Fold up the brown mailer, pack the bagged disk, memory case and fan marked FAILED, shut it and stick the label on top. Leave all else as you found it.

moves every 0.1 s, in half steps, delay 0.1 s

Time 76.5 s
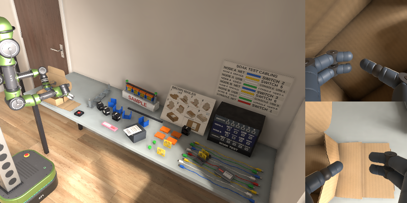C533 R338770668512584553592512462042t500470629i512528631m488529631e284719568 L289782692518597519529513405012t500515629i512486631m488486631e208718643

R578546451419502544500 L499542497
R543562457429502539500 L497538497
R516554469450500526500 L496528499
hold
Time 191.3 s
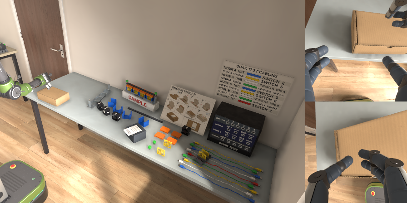C533 R287751683494584555583535456011t500486646i512513646m488515647e285696561 L251755670546566559583491445099t500558646i512442647m488443646e171694574

hold
hold
hold
hold
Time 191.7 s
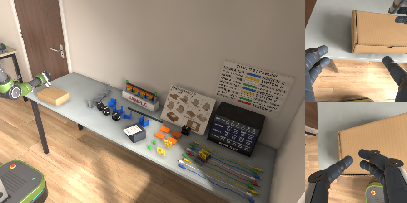C533 R287750683494584555583535456010t500486646i512513646m488513646e285696561 L251755670546566559583491445099t500558646i512442647m488443646e171694574

hold
R498498499
R498498499 L499498497
hold
R499498497
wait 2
R499498497 L466484527482490505500
L433470554462480507500
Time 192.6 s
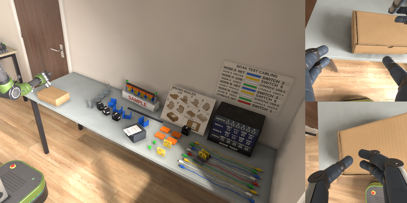C533 R286749683494584555583535456010t500486646i512513646m488513646e285696561 L251755670546566559583491445099t500558646i512442647m488443646e171694574

L403458576442470511500
L388454582433464514500
L379454577430462516500
L379456571434464517500
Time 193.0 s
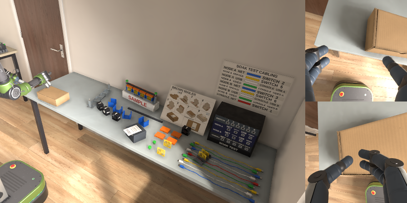C533 R286749683494584555583535456010t500486646i512513646m488513646e285696561 L235749682533585540592481465099t500558646i512442647m488443646e180696582

L407466548454474513500
L442478526472484508500
hold
hold
